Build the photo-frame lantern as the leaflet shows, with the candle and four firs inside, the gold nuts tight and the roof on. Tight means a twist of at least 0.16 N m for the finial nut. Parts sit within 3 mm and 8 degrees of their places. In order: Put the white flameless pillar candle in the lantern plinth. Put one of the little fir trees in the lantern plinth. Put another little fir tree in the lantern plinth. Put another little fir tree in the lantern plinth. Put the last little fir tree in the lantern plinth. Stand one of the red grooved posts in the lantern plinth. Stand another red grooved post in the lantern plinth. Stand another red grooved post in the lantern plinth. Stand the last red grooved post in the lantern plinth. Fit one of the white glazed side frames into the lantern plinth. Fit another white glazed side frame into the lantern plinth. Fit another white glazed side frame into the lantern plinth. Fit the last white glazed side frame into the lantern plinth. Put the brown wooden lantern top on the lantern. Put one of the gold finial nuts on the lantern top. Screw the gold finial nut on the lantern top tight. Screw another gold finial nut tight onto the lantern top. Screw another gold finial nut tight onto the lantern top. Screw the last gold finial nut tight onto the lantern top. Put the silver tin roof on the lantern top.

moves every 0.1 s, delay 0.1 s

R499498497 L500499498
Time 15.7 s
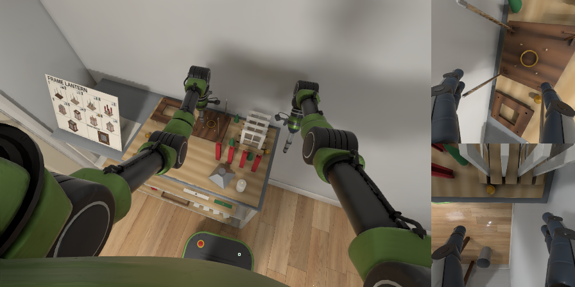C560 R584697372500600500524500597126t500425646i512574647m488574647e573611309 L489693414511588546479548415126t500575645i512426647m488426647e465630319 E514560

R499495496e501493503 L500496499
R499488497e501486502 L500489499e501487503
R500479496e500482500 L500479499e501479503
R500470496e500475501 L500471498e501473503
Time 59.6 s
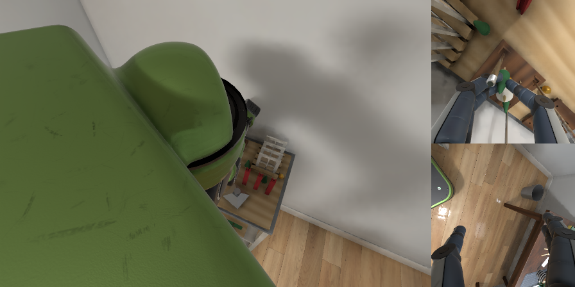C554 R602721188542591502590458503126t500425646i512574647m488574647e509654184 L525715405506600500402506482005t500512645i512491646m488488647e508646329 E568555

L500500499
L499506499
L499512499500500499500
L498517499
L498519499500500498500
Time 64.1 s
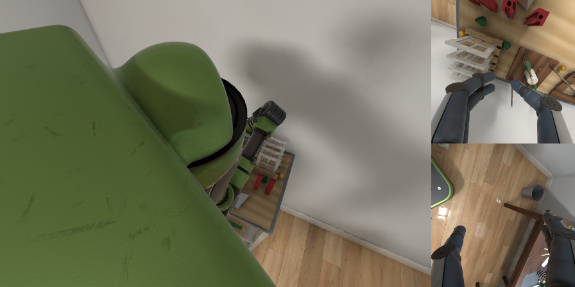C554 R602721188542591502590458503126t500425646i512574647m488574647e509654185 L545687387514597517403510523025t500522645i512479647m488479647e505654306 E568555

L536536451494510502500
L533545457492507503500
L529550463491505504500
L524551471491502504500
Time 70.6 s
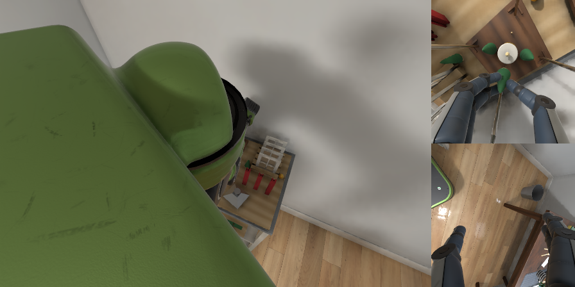C554 R602721188542591502590458503126t500425646i512574647m488574647e509654184 L532714421502600492461508592006t500513645i512489646m488491646e508645329 E568555

hold
hold
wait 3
L500498498
hold
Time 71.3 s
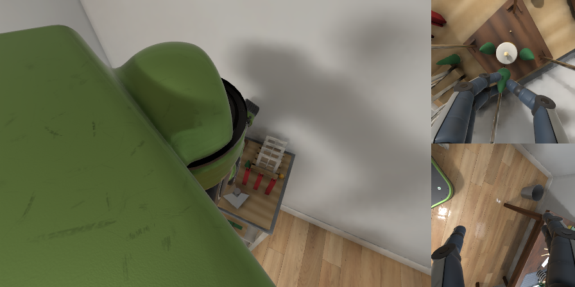C554 R602721188542591502590458503126t500425646i512574647m488574647e509654184 L532715422502600493462508592006t500513645i512489646m488491646e507645329 E568555

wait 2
L499506498
L499512499500500499500t500491496m500506498
L499518499
L499519499
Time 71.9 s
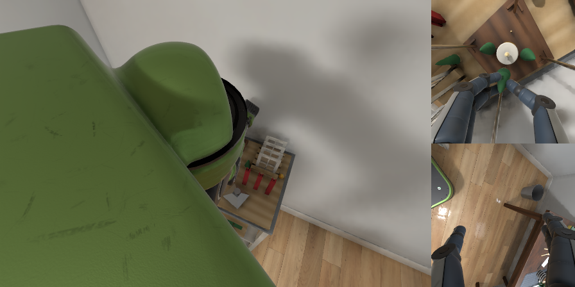C554 R602721188542591502590458503126t500425646i512574647m488574647e509654184 L532717421502600493462508592006t500513645i512489646m488491646e508645329 E568555

L499517499
L499514499501500499500
L499510499
L499507498
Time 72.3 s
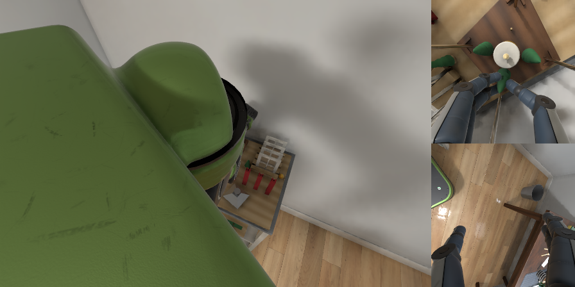C554 R602721188542591502590458503126t500425646i512574647m488574647e509654184 L532722422503600493462508592006t500513645i512488647m488491646e508645331 E568555

L499505498
L500505498
L500507499
L500508499
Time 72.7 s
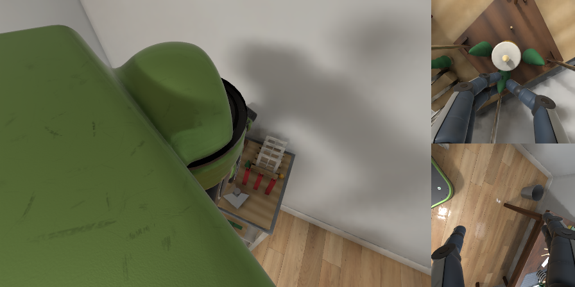C554 R602721188542591502590458503126t500425646i512574647m488574647e509654184 L532725421504600493462508592006t500513645i512488647m488491646e508645331 E568555

L500506499
L499503499
hold
hold
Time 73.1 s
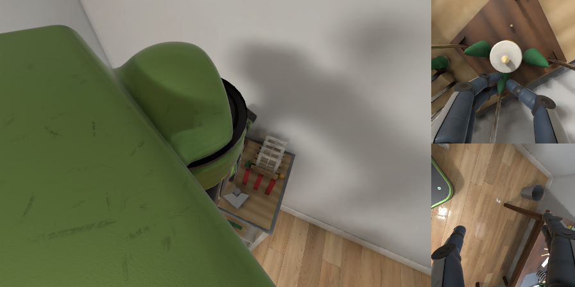C554 R602721188542591502590458503126t500425646i512574647m488574647e509654184 L532727422504600493462508592006t500513644i512488647m488491646e508644332 E568555

hold
Lt500496498i500505498m500503499
Lt500501500i500501500m500501500
Lt500501500i500498500m500498500
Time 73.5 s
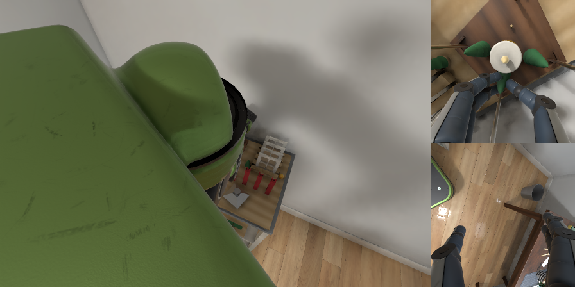C554 R602721188542591502590458503126t500425646i512574647m488574647e509654185 L532727422504600493462508592007t500513645i512488647m488491646e508644332 E568555

Lt500502500i500497500m500497500
Lt500503500i500496500m500495500
Lt500508500i500492500m500489500
Lt500508500
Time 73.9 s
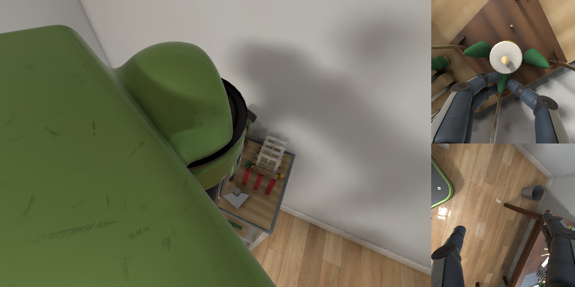C554 R602721188542591502590458503126t500425646i512574647m488574647e509654184 L532727422504600493462508592013t500516645i512485647m488487646e508644332 E568555

Lt500504501m500493500
hold
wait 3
L500494499
L500484499
